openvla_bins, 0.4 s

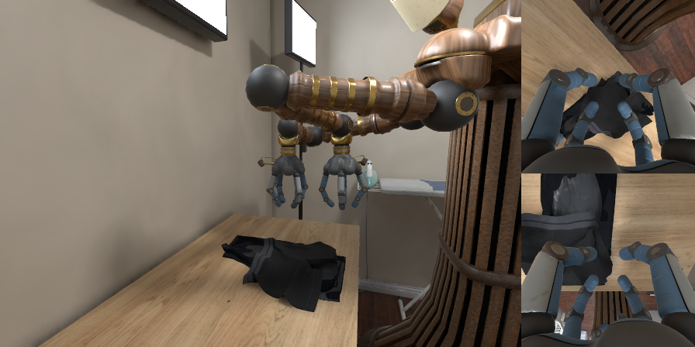R 105 106 1049, 1 99 16, 91 -8 41, 60, tips 0 -40 179, 39 0 179, 0 40 179, -39 0 179. L 304 108 1012, 5 99 11, 94 -1 -34, 60, tips 0 40 179, 39 0 179, 0 -40 179, -40 0 179. Camera 465, -2 -99 -16

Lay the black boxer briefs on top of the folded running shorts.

129 126 128 128 128 128 78 128 128 128 128 128 128 128 128 128 128 128 128 129 126 128 128 128 128 78 128 128 128 128 128 128 128 128 128 128 128 128
